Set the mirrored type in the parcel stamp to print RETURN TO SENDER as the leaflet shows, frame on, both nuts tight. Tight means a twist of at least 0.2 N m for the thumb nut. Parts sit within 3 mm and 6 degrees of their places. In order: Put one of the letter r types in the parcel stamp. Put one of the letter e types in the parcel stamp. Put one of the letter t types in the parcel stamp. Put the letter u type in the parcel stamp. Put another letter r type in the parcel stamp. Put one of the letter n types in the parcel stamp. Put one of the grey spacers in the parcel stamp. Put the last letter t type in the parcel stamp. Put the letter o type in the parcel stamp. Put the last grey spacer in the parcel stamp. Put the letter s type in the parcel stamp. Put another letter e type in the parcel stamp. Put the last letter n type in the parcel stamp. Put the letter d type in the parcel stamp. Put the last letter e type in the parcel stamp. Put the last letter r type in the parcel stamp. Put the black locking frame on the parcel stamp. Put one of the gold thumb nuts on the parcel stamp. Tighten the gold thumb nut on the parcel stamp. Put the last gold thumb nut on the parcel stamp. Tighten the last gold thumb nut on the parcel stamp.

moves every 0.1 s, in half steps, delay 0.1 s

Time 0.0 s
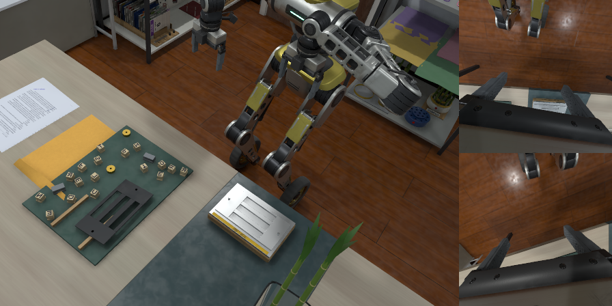C550 R510719531500600500570500429110e481667597 L579703488500600500570500429110e636667448

hold
B504500496
B515500484
B529499469
B542498455
R496502499 B552498445
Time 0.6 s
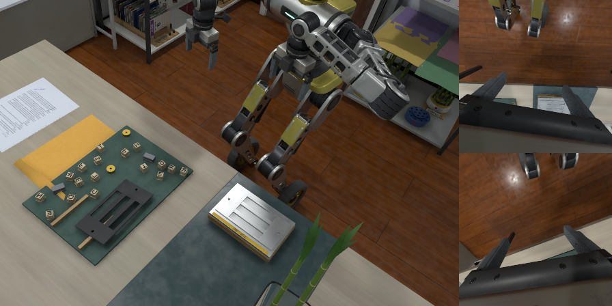C550 R501719531500600500565500424110e478667599 L568702484500600500566500425110e626667443

L496500499 B558497439
B560497437
R500500502 B557497439
L502500502 B551497446
B541498456
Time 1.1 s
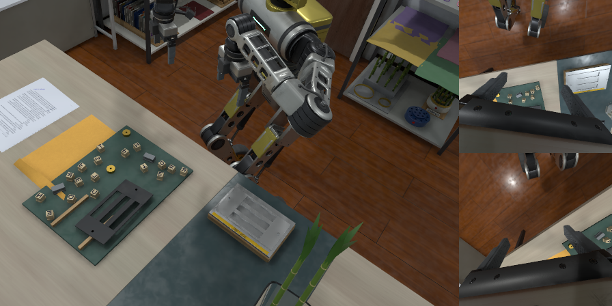C550 R470719536500600500547500411110e464667607 L524703475500600500547500412110e572667422

B529499469
B515499484
R502498498 L504498499 B505500499
B505500514
L502500498 B513500527
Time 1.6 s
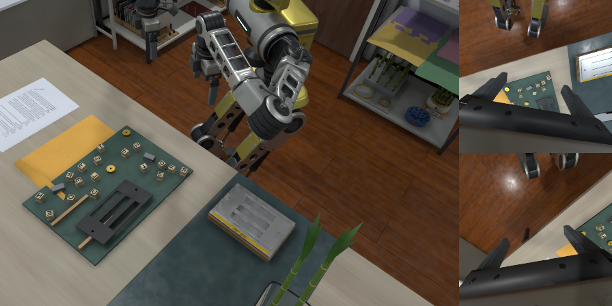C550 R460719539500600500540500408110e458667611 L509702474500600500540500409110e547667417

R498502498 B521501539
B528501549
R501500496 L502500498 B533502558
B537502566
B539503572
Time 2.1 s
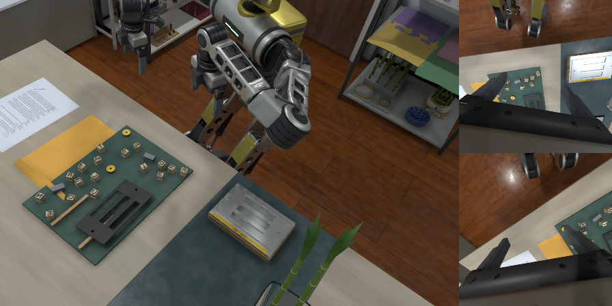C550 R450719514500600500556500417110e438667588 L510702459500600500556500417110e557667410

B541503575
B541503575
B540502574
B537502570
B534502563
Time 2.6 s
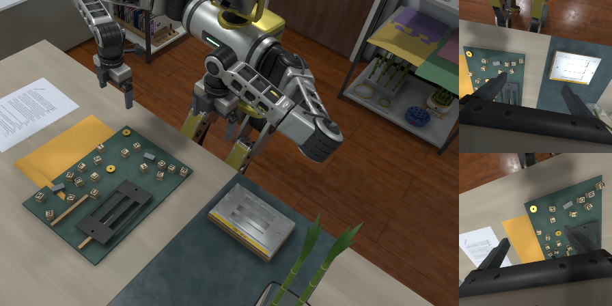C550 R443719472500600500577500436110e411667540 L516702436500600500577500436110e575667403

B530502555
B524501545
R500500502 B518501533
L500500502 B511501521
hold
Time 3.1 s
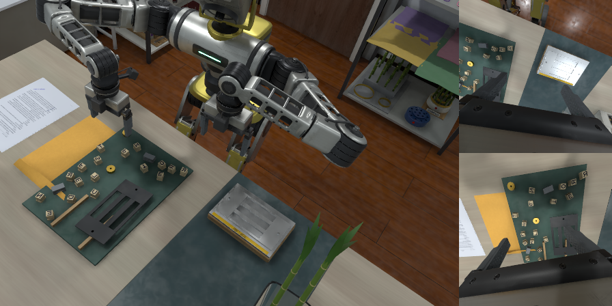C550 R446719446500600500587500450110e401667504 L524702424500600500587500450110e589667401

R500500502
hold
hold
R500500500
hold
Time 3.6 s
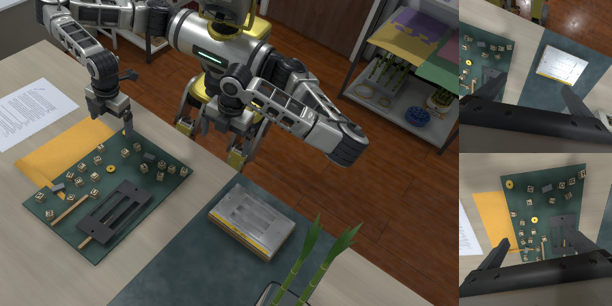C550 R446719446500600500587500451110e400667502 L524703423500600500587500451110e590668401

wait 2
R500504500 L500504500
R500518500e500518500 L500518500e500518500
R500536500e500536500 L500536500e500536500
R500546500e500546500 L500546500e500546500
R500548500e500546500 L500546500e500546500
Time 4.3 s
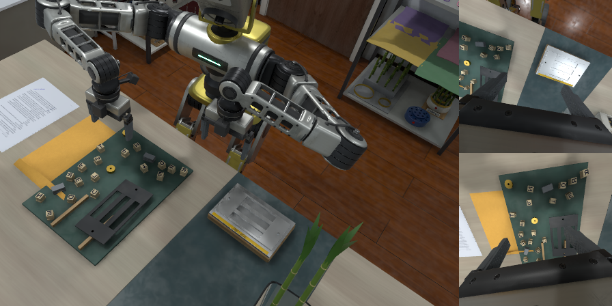C550 R446724446500600500587500451110e400671502 L524707423500600500587500451110e590672401

R500544500e500544500 L500542500e500544500
R500530500e500534500 L500532500e500534500
R500512500 L500514500
hold
hold
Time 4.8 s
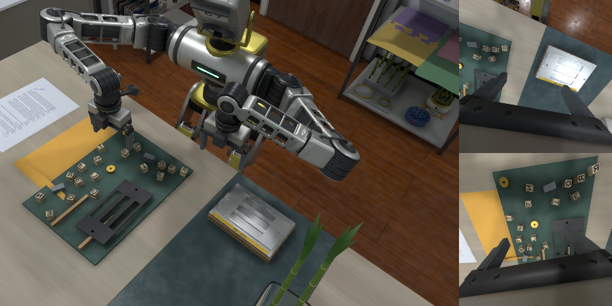C550 R446733446500600500587500451110e400681502 L524716423500600500587500451110e590681401

hold
hold
R491502507 L493508505500500500460
R478504515 L482518512500500500460
R455508530 L467534521500500500460
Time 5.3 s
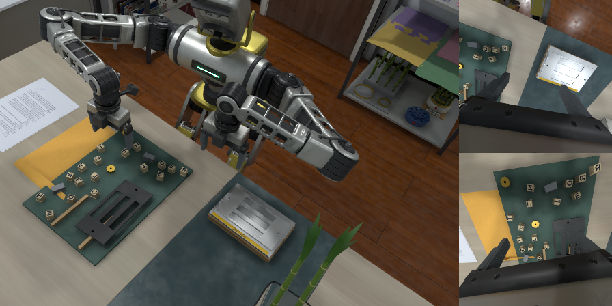C550 R444733447500600500587500451110e400681503 L523717424500600500587500451086e589681401

R437512543500502500500 L451548531500500500460
R421514557 L437560541500500500464
R410516564 L429568546
R406516565 L426572548
R406516565500502500500 L426574548e401526502
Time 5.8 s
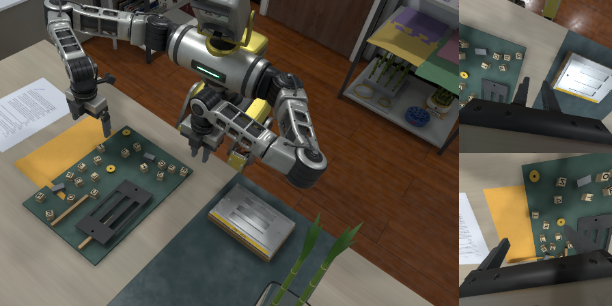C550 R424737461500600500587499450110e396686524 L507733434500600500587500451025e571685397

R405516567 L426574548
R408516565502502500500 L429572546
R417514559 L440568540
R430512548 L453562530
R450510535500502502500 L474548514
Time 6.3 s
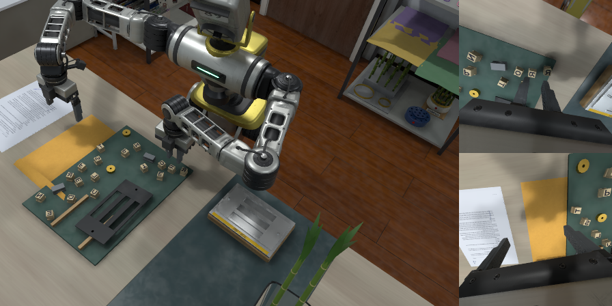C550 R400741478501600500586499449110e399692548 L489752446501600500587499451025e546694399

R471506520 L491532505
R487502508 L500516500
hold
hold
R500500500
L500500498
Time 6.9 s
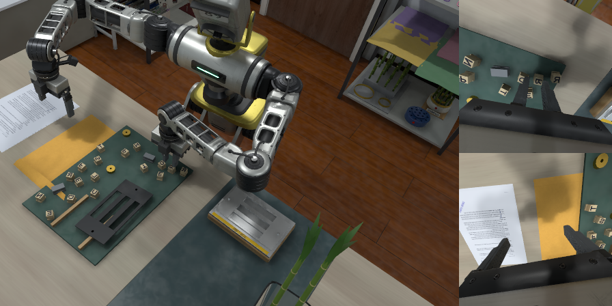C550 R394742482500600500586500448110e401693553 L487758448500600500587500451025e542699401

L507500493500502500500
L512500490
hold
L502500498
hold
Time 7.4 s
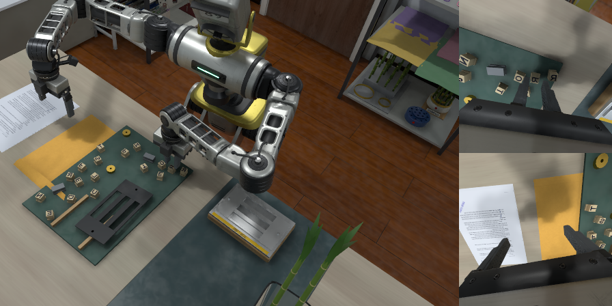C550 R394742482500600500586500448110e401693553 L489758446500600500587500450025e544699400

hold
L500512498
L500524498
L500530500
L500526502
L500516502
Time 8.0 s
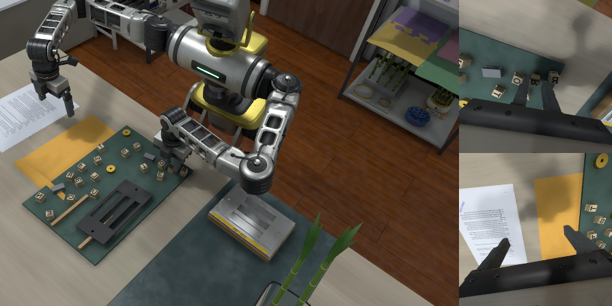C550 R394742482500600500586500448110e401693553 L489762446500600500587500450025e544701400

hold
hold
hold
L500500498500500500488
hold
hold
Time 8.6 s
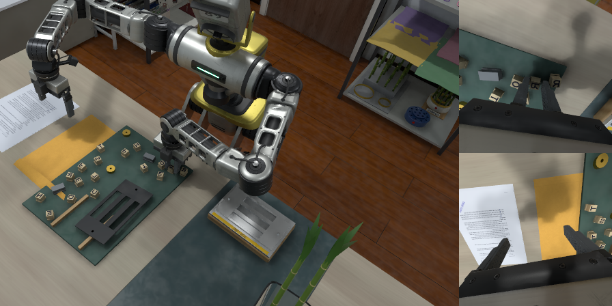C550 R394742482500600500586500448110e401693553 L489764446500600500587500450016e544702400

hold
L500492500
L500480500
L502460500500498500500
L505438497500496500500
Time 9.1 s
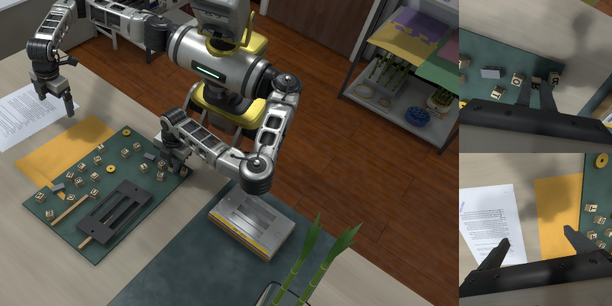C550 R394742482500600500586500448110e401693553 L489761446500600500587500450017e544701400

L523436481502480498500
L551454455505454497500
L576474434505434495500
L588490426503426492500
L590498424503422490500
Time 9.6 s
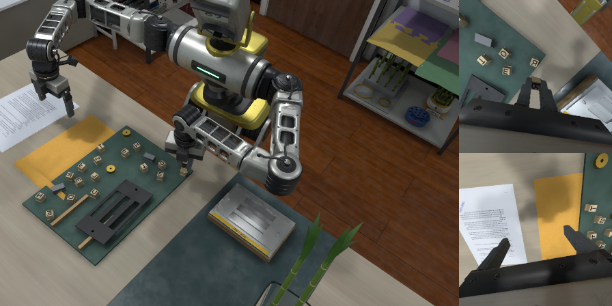C550 R394742481500600500586500448110e401693553 L502749435501600503599499487017e559695396

L590500424503422490500e620496511
L590500422501422490500e616494521
L590500422502422488500e609496528
L585502428502426488500e592498532
L578502435500434488500e574498533
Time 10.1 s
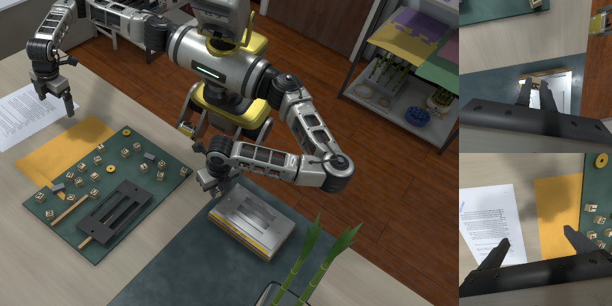C550 R394742482500600500586500448110e401693553 L526749414506599509581490557017e592694401

L558508452499452492500e549502525
L530516474499474496500e525502512
L509518491
L502508498
L500502500500500500500
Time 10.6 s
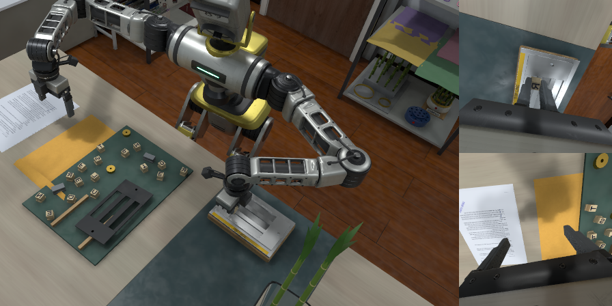C550 R394742482500600500586500448110e401693553 L537752405508599511560486579017e604694406

hold
hold
hold
L505500493
L508502487
L505508491
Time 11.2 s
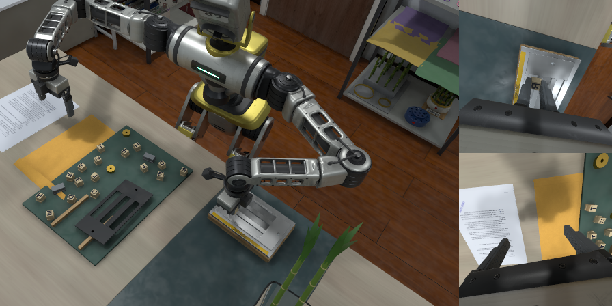C550 R394742482500600500586500448110e401693553 L537752404508599511560486579017e604694406

L500516498
L500520502
L500518502
L498512498
L497508495
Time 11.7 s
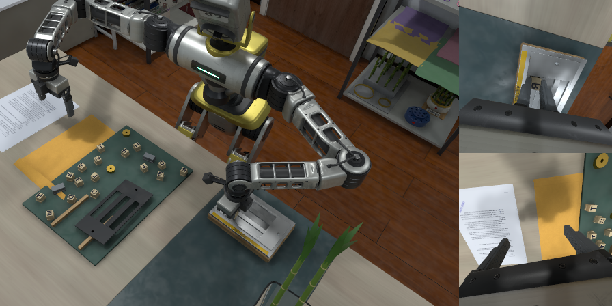C550 R394742482500600500586500448110e401693553 L538756404508599511560486579017e605696407

L496506499493500503500
L498506502487500508500
L497508504486500512500
L497508504486500512500
hold
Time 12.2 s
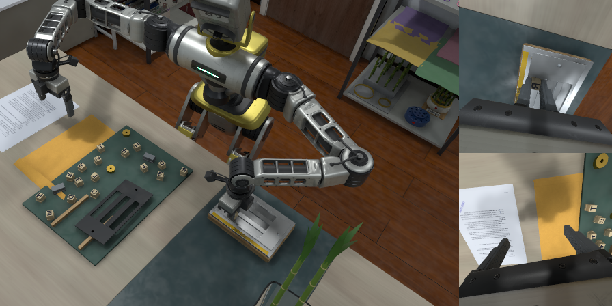C550 R394742482500600500586500448110e401693553 L538757404503600502560497580017e607696408

L498504502497500504500
hold
hold
L500500500500500500500
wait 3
L500500500500500500514
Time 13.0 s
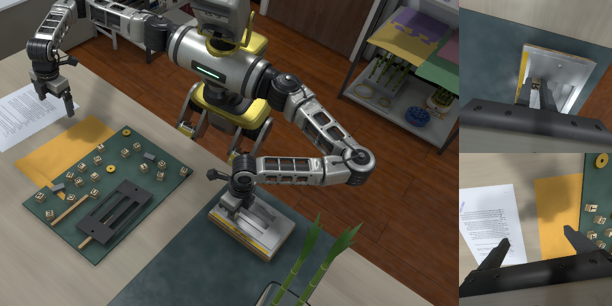C550 R394742482500600500586500448110e401693553 L538758404501600499560500580017e609696409

L500500500500500500510
hold
hold
L500496500
L498484502502500502500
